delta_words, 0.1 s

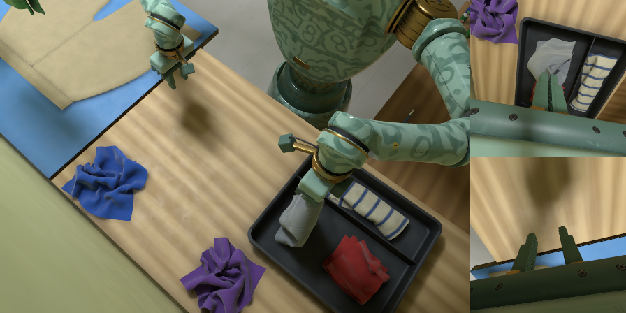R -145 831 604, 1 100 -1, -68 0 -73, 34. L 163 697 228, -7 99 -10, 65 12 75, 2. Base. Camera 933, 1 91 41, 100 -1 0

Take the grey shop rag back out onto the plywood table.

R right 0 L left 8 up 35 away 4 tipnear 1 tipleft 3 close 1 B500500500
